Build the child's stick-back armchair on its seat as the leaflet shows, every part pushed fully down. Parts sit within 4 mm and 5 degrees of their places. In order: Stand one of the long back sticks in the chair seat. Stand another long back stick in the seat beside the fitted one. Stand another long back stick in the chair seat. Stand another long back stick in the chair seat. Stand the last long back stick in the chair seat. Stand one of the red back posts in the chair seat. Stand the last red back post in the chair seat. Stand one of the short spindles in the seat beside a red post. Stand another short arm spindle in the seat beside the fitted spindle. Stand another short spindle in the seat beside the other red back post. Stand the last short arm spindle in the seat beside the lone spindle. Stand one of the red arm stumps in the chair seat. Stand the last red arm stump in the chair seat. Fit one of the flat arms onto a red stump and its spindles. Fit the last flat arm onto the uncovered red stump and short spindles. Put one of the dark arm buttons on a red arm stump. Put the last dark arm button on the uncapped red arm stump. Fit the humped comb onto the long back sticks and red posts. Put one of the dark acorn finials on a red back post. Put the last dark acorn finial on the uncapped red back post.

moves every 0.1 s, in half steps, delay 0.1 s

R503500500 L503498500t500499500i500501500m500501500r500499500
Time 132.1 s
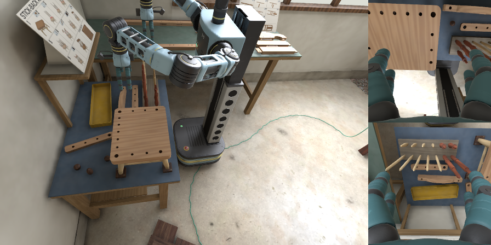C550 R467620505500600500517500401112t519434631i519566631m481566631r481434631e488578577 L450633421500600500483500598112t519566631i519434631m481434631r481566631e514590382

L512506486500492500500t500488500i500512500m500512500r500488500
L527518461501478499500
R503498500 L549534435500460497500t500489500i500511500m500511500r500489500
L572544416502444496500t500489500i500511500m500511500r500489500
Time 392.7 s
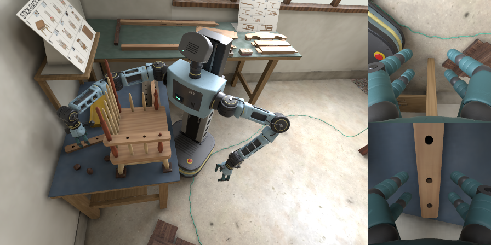C550 R381728398501600501546500411060t519462631i519538631m481538631r481462631e419673464 L591785374480598497517500401049t519533631i519467631m481467631r481533631e645673400

hold
hold
R500518503
R500534503499500501500
R498548504
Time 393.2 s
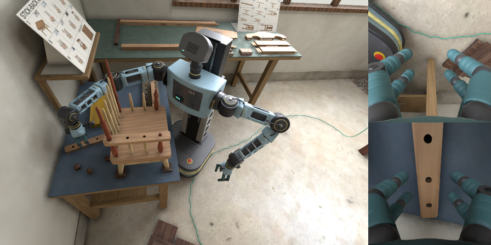C550 R380729397500600500546500411060t519462631i519538631m481538631r481462631e419673463 L591785374480598497517500402049t519533631i519467631m481467631r481533631e645673400

R498546504
R500532503
hold
hold
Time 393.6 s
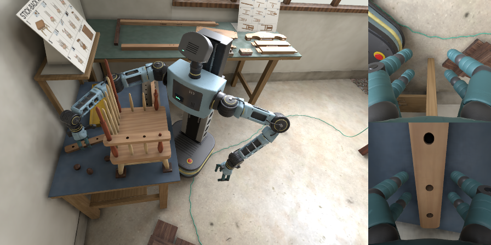C550 R380736398500600500546500411060t519462631i519538631m481538631r481462631e419676464 L591785374480598497517500402049t519533631i519467631m481467631r481533631e645673400

Rt500505500i500495500m500495500r500505500
hold
Rt500505500i500495500m500495500r500505500
Rt500505500i500495500m500495500r500505500
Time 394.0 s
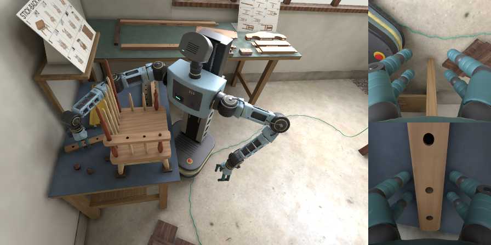C550 R380737398500600500546500411054t519465631i519535631m481535631r481465631e419677464 L591785374480598497517500402049t519533631i519467631m481467631r481533631e645673400

Rt500505500i500495500m500495500r500505500
Rt500505500i500495500m500495500r500505500
Rt500505500i500495500m500495500r500505500
Rt500506500i500494500m500495500r500505500
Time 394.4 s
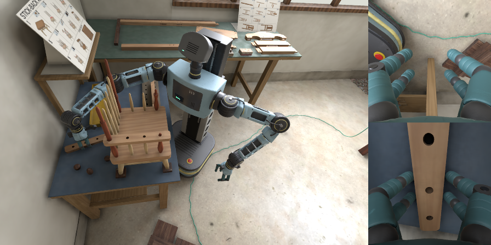C550 R380737398500600500546500411043t519471631i519530631m481530631r481470631e419677464 L591785374480598497517500402049t519533631i519467631m481467631r481533631e645673400

Rt500500499i500494500m500495500r500505500
Rt500505499i500493499m500493499r500507499
Rt500514496i500479493m500480494r500520494
Rt500523492i500468486m500468487r500532486
Rt500525491i500465484m500465485r500535484
Rt500524491i500465484m500466485
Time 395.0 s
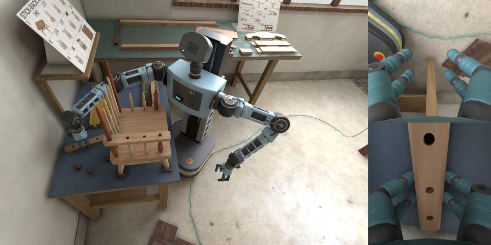C550 R380737398500600500546500411036t519474631i519526631m481526631r481474631e419677464 L591785374480598497517500402049t519533631i519467631m481467631r481533631e645673400

hold
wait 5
R501470501
R503444503
R510426510499492499500
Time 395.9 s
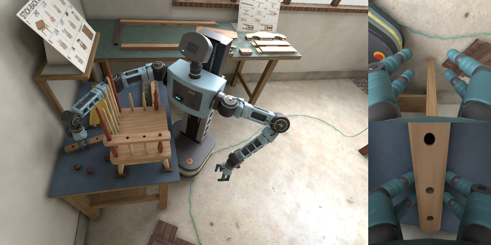C550 R380735398499600500546500411035t519475631i519526631m481526631r481475631e419676464 L591785374480598497517500402049t519533631i519467631m481467631r481533631e645673400

R522430523500484500500
R534444539500476500500
R546460555500470500500
R558474580499462499500
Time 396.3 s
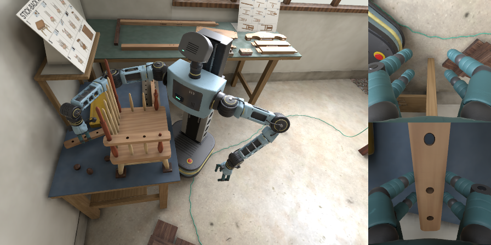C550 R384724401499600499553500415035t519475631i519526631m481526631r481475631e417673470 L591785374480598497517500402049t519533631i519467631m481467631r481533631e645673400

R567484601500456497500
R569490618501452499500
R569494627503450497500
R563498630503448497500
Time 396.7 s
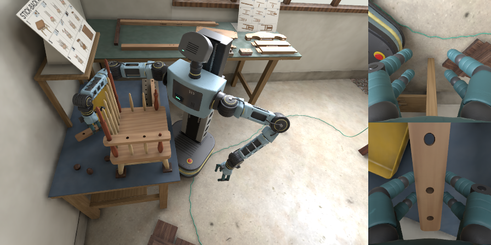C550 R394722417498600498572500431035t519475630i519526631m481526631r481475631e414672489 L591785374480598497517500402049t519533631i519467631m481467631r481533631e645673400

R560498632502448496500
R555498635502448496500
R550496636501450499500
R548494636503450497500
